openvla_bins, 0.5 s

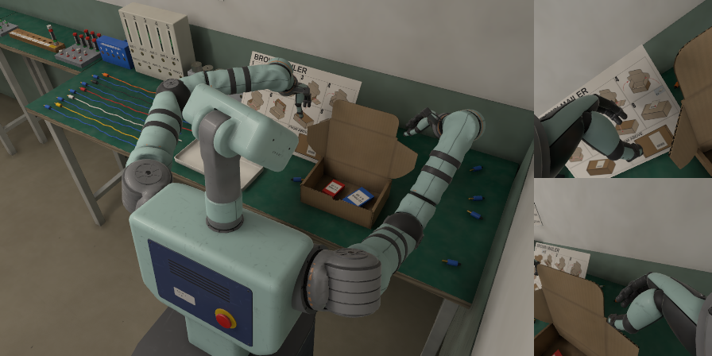R 392 -134 1227, -59 32 74, 44 -64 63, 22, tips 13 22 104, 18 57 105, 4 57 105. L 116 -214 1385, 22 75 63, -38 66 -65, 46, tips 13 -10 105, 17 -68 105, 3 -68 105. Base. Camera 1037, -5 -72 -70

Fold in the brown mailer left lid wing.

127 133 130 137 130 148 70 128 128 128 128 128 128 128 128 128 132 125 131 125 117 112 146 128 128 128 128 128 128 128 128 128 128 128 128
